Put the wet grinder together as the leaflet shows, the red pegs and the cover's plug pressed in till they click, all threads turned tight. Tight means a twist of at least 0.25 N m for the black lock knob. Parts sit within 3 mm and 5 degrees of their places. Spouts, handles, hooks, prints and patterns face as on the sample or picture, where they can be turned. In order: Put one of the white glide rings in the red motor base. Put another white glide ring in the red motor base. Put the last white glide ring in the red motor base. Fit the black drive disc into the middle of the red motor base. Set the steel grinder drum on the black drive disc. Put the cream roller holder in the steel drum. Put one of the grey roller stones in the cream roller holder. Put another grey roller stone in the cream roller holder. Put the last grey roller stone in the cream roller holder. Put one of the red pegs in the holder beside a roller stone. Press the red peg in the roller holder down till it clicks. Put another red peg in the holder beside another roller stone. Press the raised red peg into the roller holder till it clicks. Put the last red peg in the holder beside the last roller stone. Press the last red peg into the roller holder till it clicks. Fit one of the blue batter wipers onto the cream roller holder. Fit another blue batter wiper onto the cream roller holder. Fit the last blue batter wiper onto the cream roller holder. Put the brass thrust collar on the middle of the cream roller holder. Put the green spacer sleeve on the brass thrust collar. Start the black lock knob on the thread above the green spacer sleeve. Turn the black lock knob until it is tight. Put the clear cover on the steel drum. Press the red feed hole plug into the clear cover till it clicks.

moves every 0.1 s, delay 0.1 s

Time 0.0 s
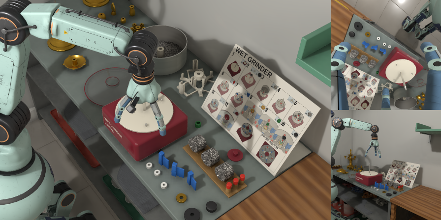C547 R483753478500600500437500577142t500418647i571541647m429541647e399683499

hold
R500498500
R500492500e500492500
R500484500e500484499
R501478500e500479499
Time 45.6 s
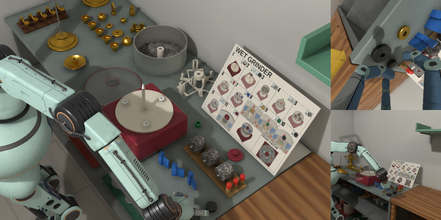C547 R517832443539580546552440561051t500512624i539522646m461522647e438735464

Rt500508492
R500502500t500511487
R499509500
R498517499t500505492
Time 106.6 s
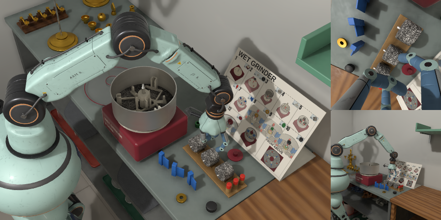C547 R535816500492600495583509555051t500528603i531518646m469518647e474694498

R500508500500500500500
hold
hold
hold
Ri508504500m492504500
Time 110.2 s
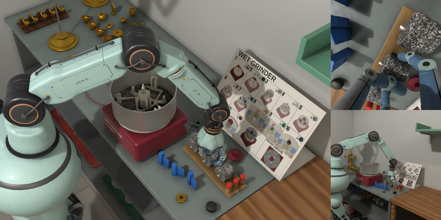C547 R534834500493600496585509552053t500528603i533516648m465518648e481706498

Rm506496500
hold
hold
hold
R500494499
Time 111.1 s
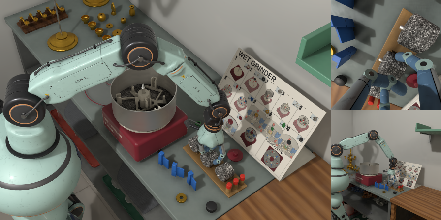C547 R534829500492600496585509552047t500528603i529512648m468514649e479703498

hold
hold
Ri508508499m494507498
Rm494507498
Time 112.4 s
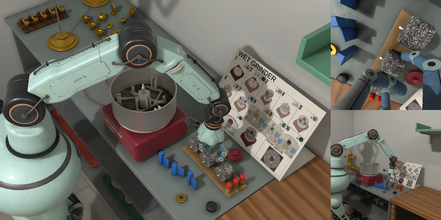C547 R534827500492600496585509552060t500528603i537521647m462521646e479702498

R500491500499509499500
R500494500500514499500
R500495500500517499500
R500495500499518499500
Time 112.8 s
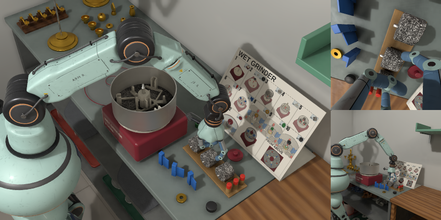C547 R534824500493600496592508537060t500528603i537521647m462521646e477699498

R500494500499518498500
R499494500500518498500
R499495500500518498500
R500496501499518499500
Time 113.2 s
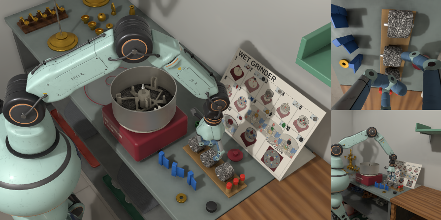C547 R534821500495600497599506510060t500528603i537521647m462521646e476697497

R500497503500519499500
R500498504500519499500
R499499504500518499500
R499499505500518499500
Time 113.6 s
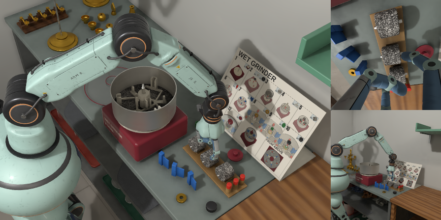C547 R534820501496600498598504482060t500528603i537521647m462521646e475695498

R499499506500518499500
R499499506500518499500
R499499506501518499500
R499500505501518499500
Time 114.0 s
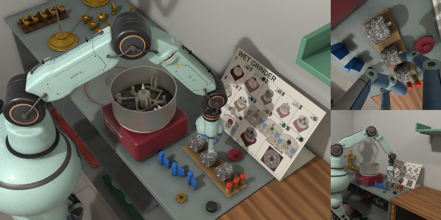C547 R534820504497600499589503455060t500528603i537521647m462521646e474695499

R499500505500518499500
R499499506500518499500
R499499506500519499500
R499500505500518499500
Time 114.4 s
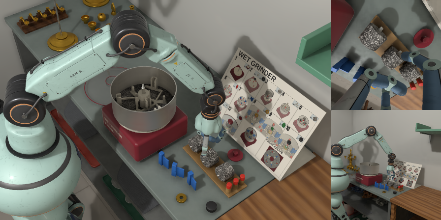C547 R533819506498600500573502432060t500528603i537521647m462521646e474694500

R499500505500518499500
R499499505500518499500
R499499505501518499500
R499500506501518499500
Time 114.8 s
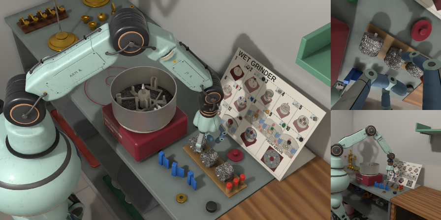C547 R533819508500600501552501414060t500528603i537521647m462521646e473693501

R499500506500518499500
R499499506500519500500
R499499505501518500500
R499499505501518499500
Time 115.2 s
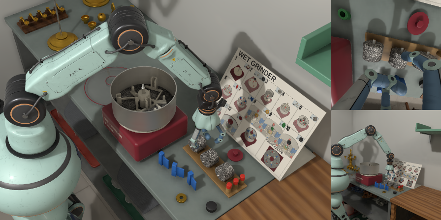C547 R533819511501600501526501403060t500528603i537521647m462521646e473692502

R499499505501518499500
R499499505501518500500
R499500505501518500500
R499500506501518499500
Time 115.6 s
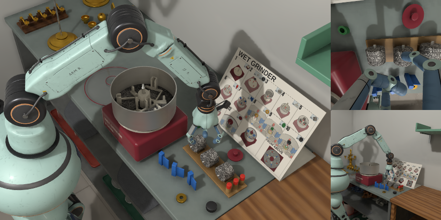C547 R532818513502600502498502400060t500528603i537521647m462521646e472692503

R499499506501519500500
R498499505502518500500
R499500505502518500500
R499500505501518500500
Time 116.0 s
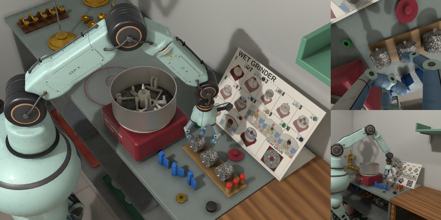C547 R532818516503600504470505405060t500528603i537521647m462521646e471691503

R499500506501518499500
R499499506501519499500
R499499505501519500500
R499499505501518500500
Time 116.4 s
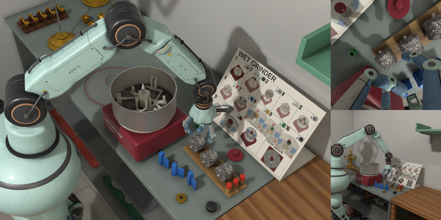C547 R532818518505600504445506417060t500528603i537521647m462521646e470690505

R499499506502518500500
R499500506502518500500
R499500505501516500500
R499501504500513500500
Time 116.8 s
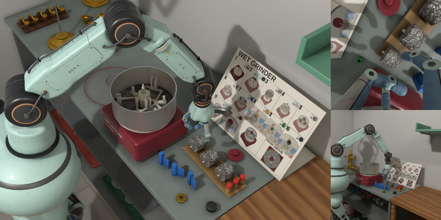C547 R531818521506600505424508435060t500528603i537521647m462521646e470690506

R500504502500508500500
R500508500
R500506500
hold
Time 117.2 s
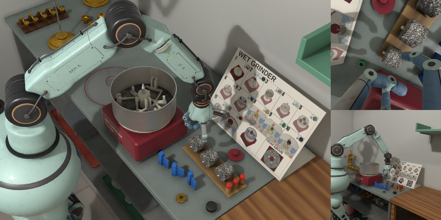C547 R531820521507600504418508443060t500528603i537521647m462521646e470691507

hold
R500507500501501499500
R501515500
R501517499
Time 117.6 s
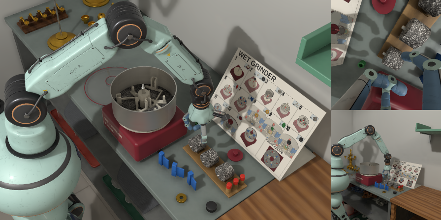C547 R531822521507600505418509444060t500528603i537521647m462521646e471692507

R501516500
R499516500
R500516500
R500515500
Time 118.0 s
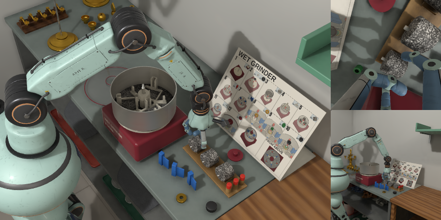C547 R531829521507600505418509444060t500528603i537521647m462521646e474697507

R500513500
R500508500
hold
hold
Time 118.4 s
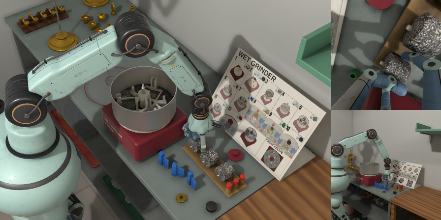C547 R531834521508600505418509444060t500528603i537522647m462521646e476700508

Ri501500500
Ri499499500m507497500
Ri490494500
Ri489493499
